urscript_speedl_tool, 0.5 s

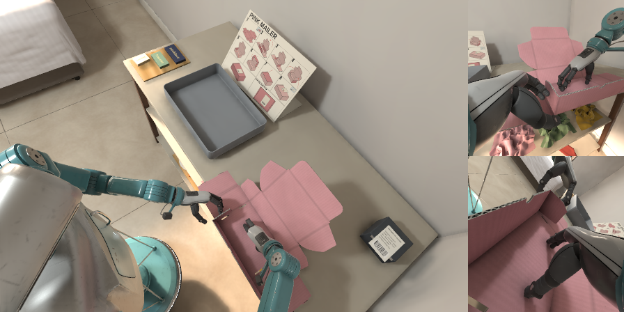R 164 952 146, 12 99 10, -55 -2 84, 96, tips 15 -12 122, 21 108 123, 4 106 125. L 2 916 219, 49 73 -48, -82 20 -53, 49, tips 15 -14 124, 21 -78 125, 4 -79 125. Base. Camera 1767, 8 89 45, 100 -9 0

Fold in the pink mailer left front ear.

speedl(in_tool([0.000, 0.000, 0.000, 0.00, 0.00, 0.00]), a=5) # right
rq_move(21) # right
set_thumb([0.000, 0.000, 0.000]) # right
set_index([-0.002, -0.003, 0.001]) # right
set_middle([0.000, 0.002, 0.001]) # right
speedl(in_tool([0.056, 0.016, 0.060, 0.15, 0.01, 0.13]), a=5) # left
rq_move(123) # left
set_thumb([0.000, 0.000, 0.000]) # left
set_index([0.000, 0.000, 0.000]) # left
set_middle([0.000, 0.000, 0.000]) # left
set_base([0.000, 0.000, 0.000])
